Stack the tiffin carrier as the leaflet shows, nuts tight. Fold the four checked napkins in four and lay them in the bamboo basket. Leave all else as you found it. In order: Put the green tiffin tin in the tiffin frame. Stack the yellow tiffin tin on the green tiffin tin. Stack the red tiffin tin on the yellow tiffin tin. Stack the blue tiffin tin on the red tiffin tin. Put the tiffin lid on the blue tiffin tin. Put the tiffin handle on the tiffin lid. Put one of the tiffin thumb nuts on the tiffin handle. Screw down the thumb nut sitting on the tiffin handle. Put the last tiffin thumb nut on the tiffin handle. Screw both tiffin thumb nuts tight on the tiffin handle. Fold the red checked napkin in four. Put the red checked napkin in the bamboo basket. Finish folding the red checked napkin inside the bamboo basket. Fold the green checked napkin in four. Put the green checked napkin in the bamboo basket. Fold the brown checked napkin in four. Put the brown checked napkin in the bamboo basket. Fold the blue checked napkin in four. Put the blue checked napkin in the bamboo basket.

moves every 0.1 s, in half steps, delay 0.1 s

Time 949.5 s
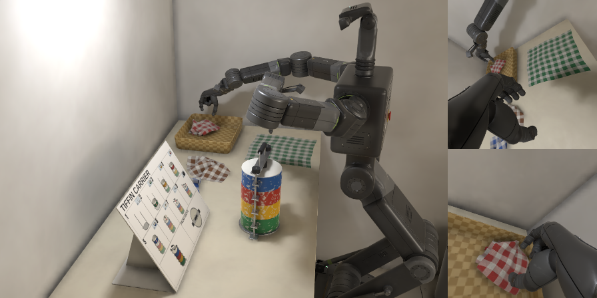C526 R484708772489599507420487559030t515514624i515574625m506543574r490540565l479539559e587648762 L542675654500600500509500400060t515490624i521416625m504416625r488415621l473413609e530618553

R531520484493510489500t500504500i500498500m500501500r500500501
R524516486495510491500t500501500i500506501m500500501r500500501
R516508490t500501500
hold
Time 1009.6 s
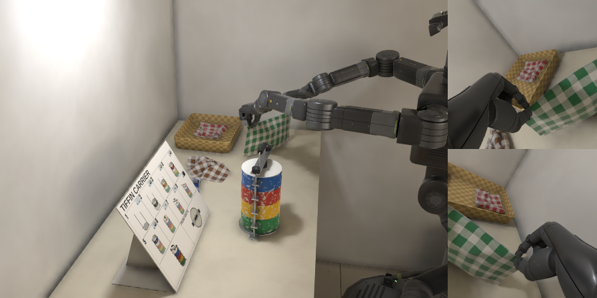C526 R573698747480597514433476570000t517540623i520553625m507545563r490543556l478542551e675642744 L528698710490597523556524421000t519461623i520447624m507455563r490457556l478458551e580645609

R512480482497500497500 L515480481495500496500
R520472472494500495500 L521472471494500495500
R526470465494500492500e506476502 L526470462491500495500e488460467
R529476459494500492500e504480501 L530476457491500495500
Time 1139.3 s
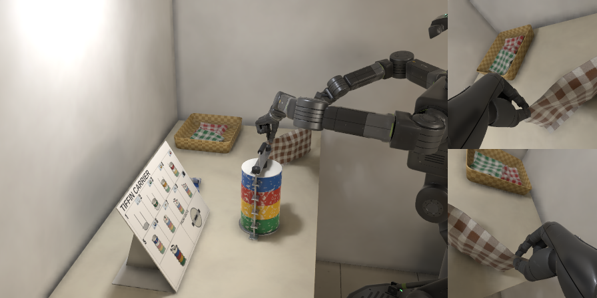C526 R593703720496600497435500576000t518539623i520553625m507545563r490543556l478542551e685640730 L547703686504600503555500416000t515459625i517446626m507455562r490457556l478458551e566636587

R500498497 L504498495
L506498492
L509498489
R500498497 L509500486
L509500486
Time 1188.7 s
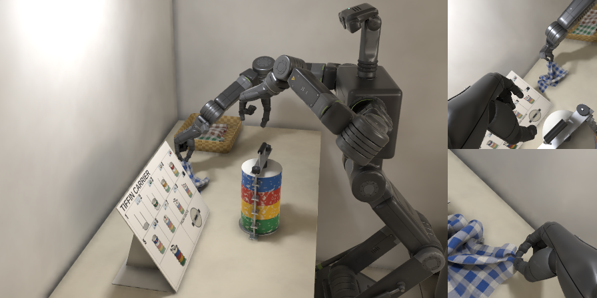C526 R461714665497600500400497504000t517539623i520553624m506545563r489543556l478542551e542642717 L522642589493600505584509446036t515489624i515418626m507457574r490460566l478461560e583621509

R505482504499500502500t501517493
R506466505
R511448506500502503500
R515436507500502503500
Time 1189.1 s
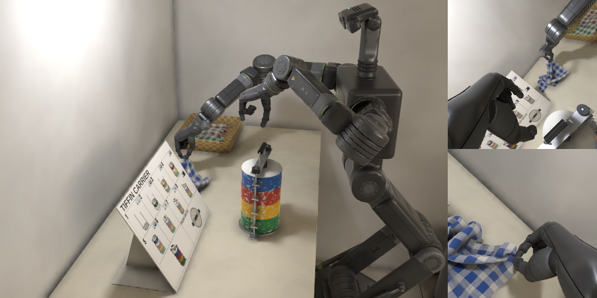C526 R462709666496600500400496505000t517539623i520553624m506545563r489543556l478542551e543639719 L522642589493600505584509446036t515489624i515418626m507457574r490460566l478461560e583621509

R517430511499504504500
R517430511499502504500e512460523
R518430512500502503500e512454517
R518432512500502503500
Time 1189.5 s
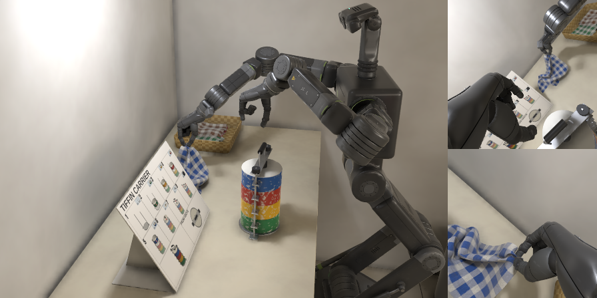C526 R465696668493600500400493507000t517539623i520553624m506545563r489543556l478542551e545631724 L522642589493600505584509446036t515489624i515418626m507457574r490460566l478461560e583621509

R520432514502504504500
R520432514501504506500
R523430516
R523434519499502504500
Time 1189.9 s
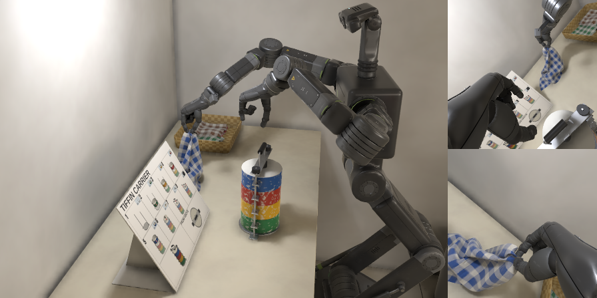C526 R469683670490599501401490509000t517539623i520553624m506545563r489543556l478542551e548625728 L522642589493600505584509446036t515489624i515418626m507457574r490460566l478461560e583621509

R525434520501504506500e524464525
R525436520501504506500e525462523
R526434522501504506500
R526434522501502506500
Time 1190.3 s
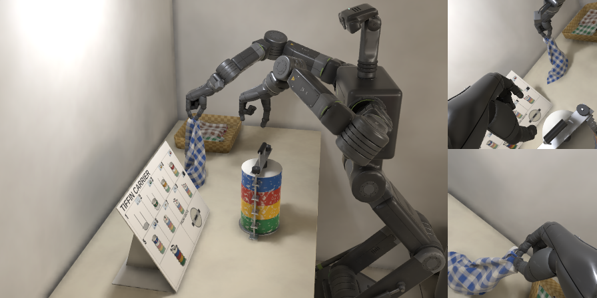C526 R473670674486599501402486511000t517539623i520553624m506545563r489543556l478542551e553618733 L522642589493600505584509446036t515489624i515418626m507457574r490460566l478461560e583621509

R528436523501504506500
R526436522502504504500
R524432522502504504500
R522434521e525468513
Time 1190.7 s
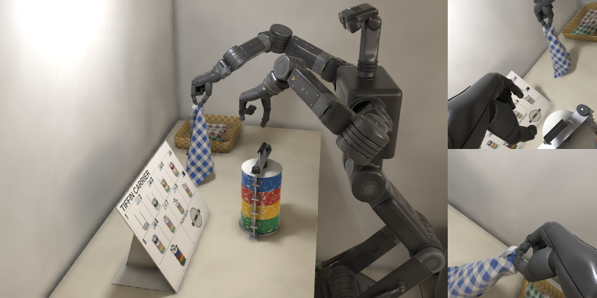C526 R478658678482598502403482513000t517539623i520553624m506545563r489543556l478542551e558613737 L522642589493600505584509446036t515489624i515418626m507457574r490460566l478461560e583621509

R522434521500502503500e525470513
R522432521500504503500e525470510
R522432521e522476511
R522434521500504500500e524474509
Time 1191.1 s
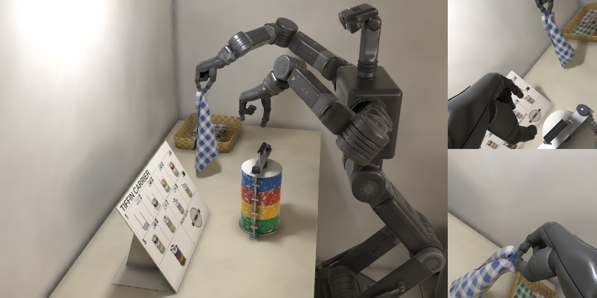C526 R482645682481598503403481515000t517539623i520553624m506545563r489543556l478542551e563607740 L522642589493600505584509446036t515489624i515418626m507457574r490460566l478461560e583621509

R519434521500504503500e522474508
R518434520
R514444517
R513462513500502500500
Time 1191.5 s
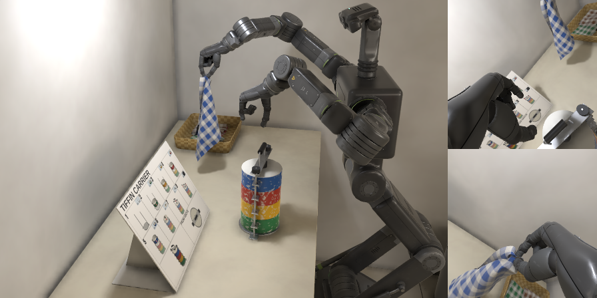C526 R485633685480598504404479517000t517539623i520553624m506545563r489543556l478542551e567603741 L522642589493600505584509446036t515489624i515418626m507457574r490460566l478461560e583621509

R508480506
R505492504
R502498501
hold
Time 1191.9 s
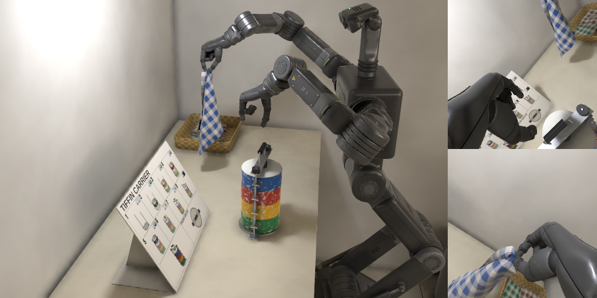C526 R486631686480598504404479518000t517539623i520553624m506545563r489543556l478542551e568602742 L522642589493600505584509446036t515489624i515418626m507457574r490460566l478461560e583621509

hold
hold
hold
hold
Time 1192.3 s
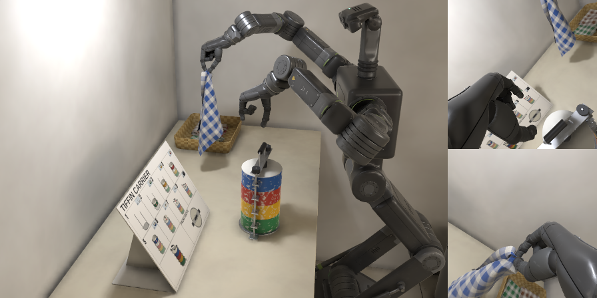C526 R485630686480598504404479518000t517539623i520553624m506545563r489543556l478542551e568602741 L522642589493600505584509446036t515489624i515418626m507457574r490460566l478461560e583621509

hold
hold
hold
hold
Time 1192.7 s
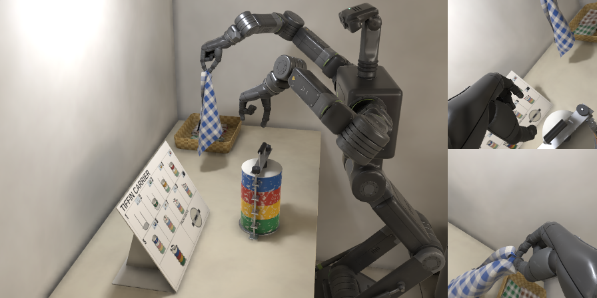C526 R485631686480598504404479518000t517539623i520553624m506545563r489543556l478542551e568602741 L522642589493600505584509446036t515489624i515418626m507457574r490460566l478461560e583621509

hold
hold
hold
hold
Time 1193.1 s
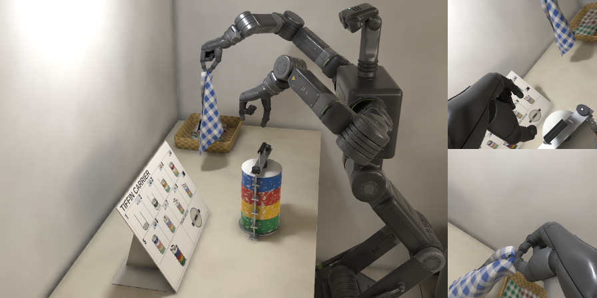C526 R485631686480598504404479518000t517539623i520553624m506545563r489543556l478542551e568602741 L522642589493600505584509446036t515489624i515418626m507457574r490460566l478461560e583621509

hold
hold
hold
hold
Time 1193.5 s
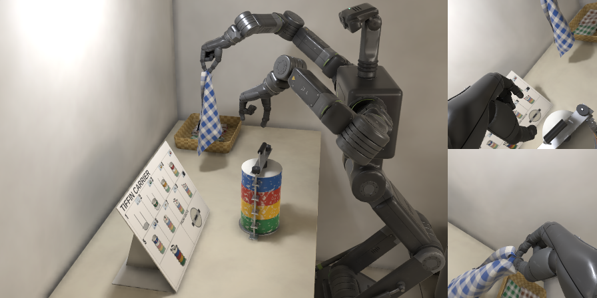C526 R485631686480598504404479518000t517539623i520553624m506545563r489543556l478542551e568602741 L522642589493600505584509446036t515489624i515418626m507457574r490460566l478461560e583621509

hold
hold
hold
hold
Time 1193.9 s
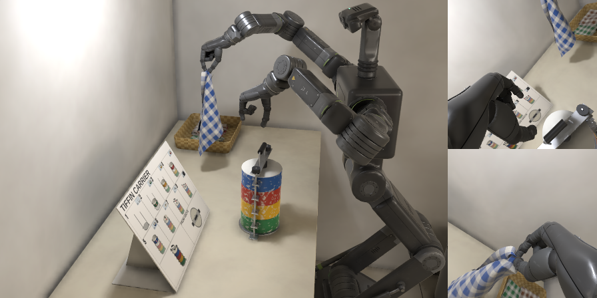C526 R485631686480598504404479518000t517539623i520553624m506545563r489543556l478542551e568602741 L522642589493600505584509446036t515489624i515418626m507457574r490460566l478461560e583621509

hold
B499500499
B493501492
B483502481
B471504468
B461506456
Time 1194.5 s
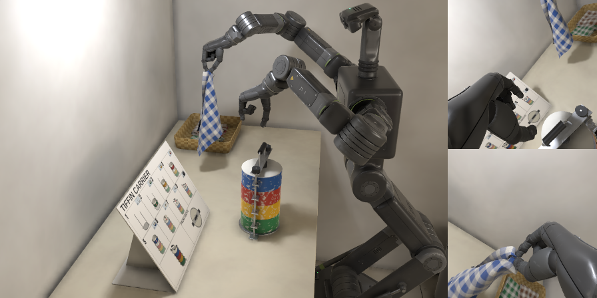C526 R490631690481598505404480521000t517539623i520553624m506545563r489543556l478542551e579602743 L524642592494600505582508443036t515489624i515418626m507457574r490460566l478461560e583621509

B452509446
B445510438
B441511432
B438512428
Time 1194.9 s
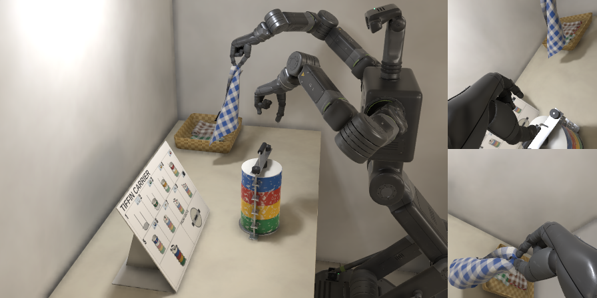C526 R523630705481598508409479537000t517539623i520553624m506545563r489543556l478542551e620602742 L540641602494600506571509431036t515489624i515418626m507457574r490460566l478461560e583621512

B437513427
B439512431
B442511434
B449509442
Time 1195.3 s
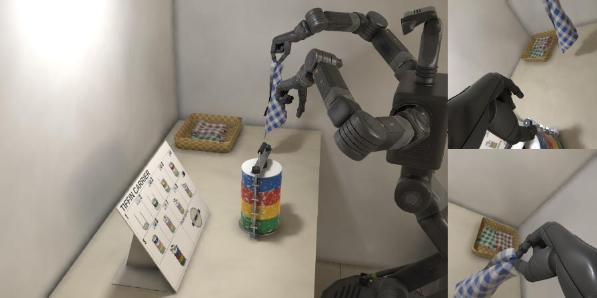C526 R564631716483598511419479555000t516539623i520553624m506545563r489543556l478542551e666602732 L559642612495600507555509417036t515489624i515418626m507457574r490460566l478461560e582621514

B457507451
B467505463
B477504474
B489502487
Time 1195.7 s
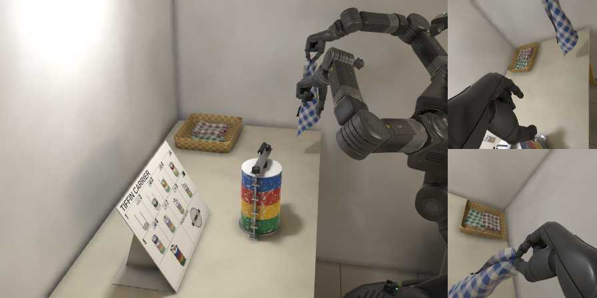C526 R592630717484598514427479565000t516539623i520553624m506545563r489543556l478542551e692602722 L574641615496600508544509411036t515489624i515418626m507457574r490460566l478461560e583621516

hold
hold
hold
hold
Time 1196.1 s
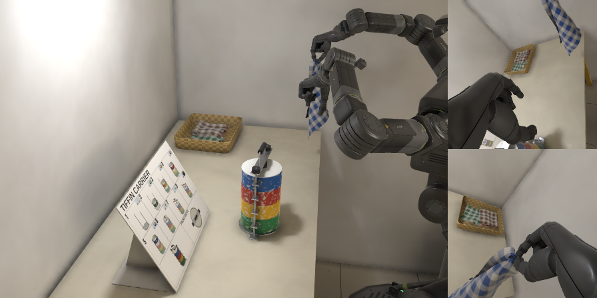C526 R593631718485598514428480566000t516539623i520553624m506545563r489543556l478542551e693602722 L573642616497600508543509410036t515489624i515418626m507457574r490460566l478461560e583621516

hold
hold
hold
hold
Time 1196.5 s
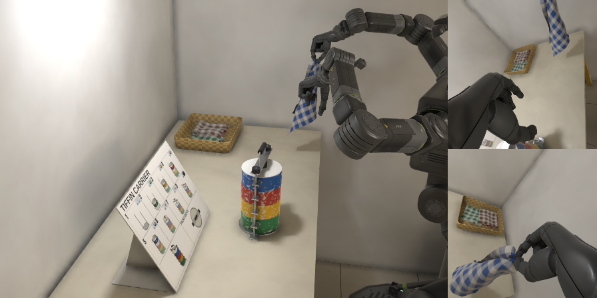C526 R594630718485598514428479566000t516539623i520553624m506545563r489543556l478542551e693602722 L574642616496600508543509410036t515489624i515418626m507457574r490460566l478461560e583621516

hold
hold
hold
hold
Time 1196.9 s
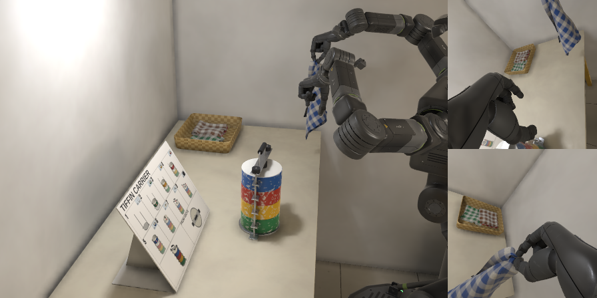C526 R594631718485598514428479566000t516539623i520553624m506545563r489543556l478542551e693602722 L574642616496600508543509410036t515489624i515418626m507457574r490460566l478461560e583621516

hold
hold
hold
hold
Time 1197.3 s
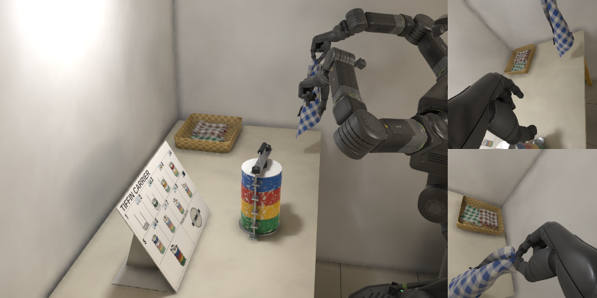C526 R594631718485598514428479566000t516539623i520553624m506545563r489543556l478542551e693602722 L574642616496600508543509410036t515489624i515418626m507457574r490460566l478461560e583621516

hold
hold
hold
hold
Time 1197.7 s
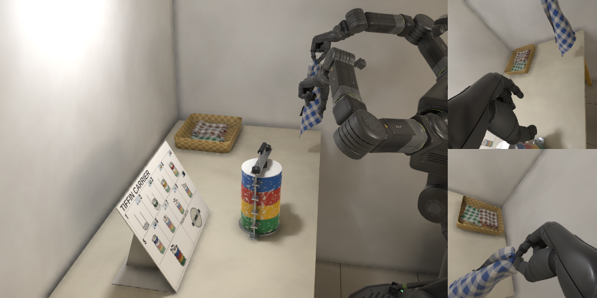C526 R594631718485598514428479566000t516539623i520553624m506545563r489543556l478542551e693602722 L574642616496600508543509410036t515489624i515418626m507457574r490460566l478461560e583621516

hold
hold
hold
hold
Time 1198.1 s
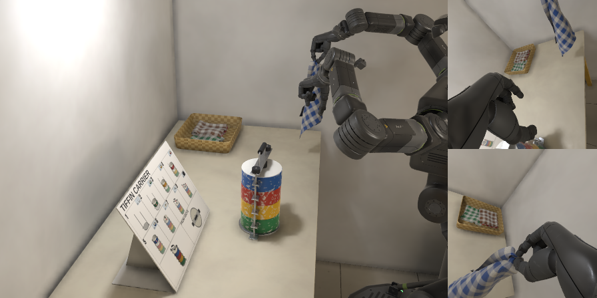C526 R594631718485598514428479566000t516539623i520553624m506545563r489543556l478542551e693602722 L574642616496600508543509410036t515489624i515418626m507457574r490460566l478461560e583621516

hold
hold
hold
hold
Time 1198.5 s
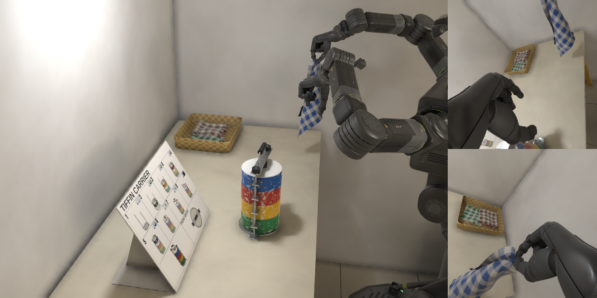C526 R594631718485598514428479566000t516539623i520553624m506545563r489543556l478542551e693602722 L574642616496600508543509410036t515489624i515418626m507457574r490460566l478461560e583621516

hold
hold
hold
hold
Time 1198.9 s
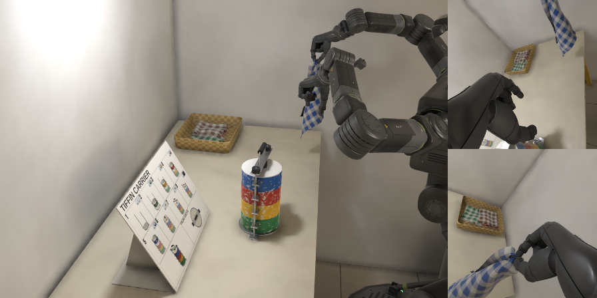C526 R594631718485598514428479566000t516539623i520553624m506545563r489543556l478542551e693602722 L574642616496600508543509410036t515489624i515418626m507457574r490460566l478461560e583621516

hold
hold
hold
R499496502500496500500 L494498513501498498500t500497500i500502500
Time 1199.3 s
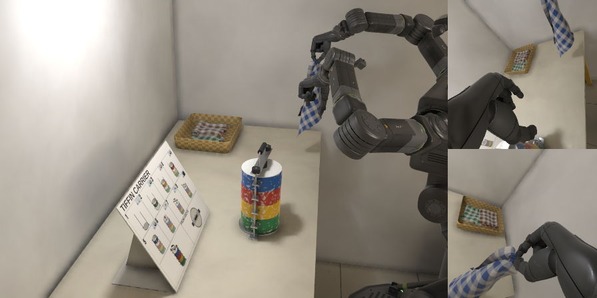C526 R594631718485598514428479566000t516539623i520553624m506545563r489543556l478542551e693602722 L574642616496600508543509410036t515489624i515418626m507457574r490460566l478461560e583621516

R495494503500492500500 L487498528504494495500t500492500i500508500
R488492505500486500500 L476500545506490492500t500497500i500502500
R486492507500482500500 L469502557507486488500t500491499i501509499m500500498r500500499l501500499
R484492507499480502500 L467504563507486488500t500498500i500503500m499500500r501500500l501500500
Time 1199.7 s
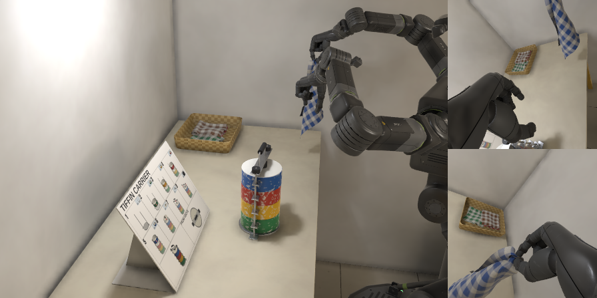C526 R592630718484598513424480561000t516539623i520553624m506545563r489543556l478542551e693603722 L571642622500599511547510412029t515484624i515423626m507457574r490460566l478461560e580618521

R484490507500480503500 L468504564509484489500t500497500i500505500
R483492505500480500500 L471504561509486489500t500501501i499500500m500500501r500500501e483482546
R483490505500480500500 L471506561509486489500t500493499i500508498m500500499r499500499l500500499
R485490503500480500500 L472508560509486489500t500499500i500501500m501500500r499500500l500501500
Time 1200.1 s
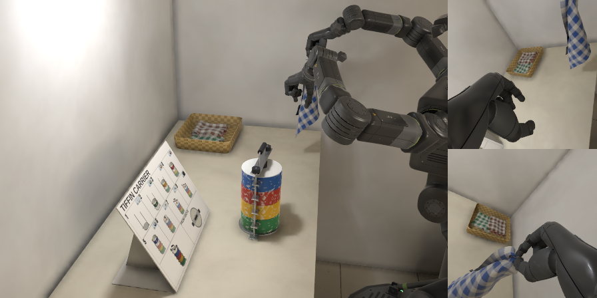C526 R588629719483598511416480550000t516539623i520553624m506545563r489543556l478542551e692605723 L564643635507598516556509418024t515481624i515427625m506457574r490460566l479461559e576615531

R485490506500480503500 L473510561509484489500t500497500i500503500
R485492506499478502500 L476510561509484489500t500491499i501509499m500500498r500500498l500500499
R485490506500480500500 L476510561509484489500t500498500i500502500m499500500r501500500l500499500
R485490503500480500500 L479510560510486488500t500502500i500497500r500500501e489492548
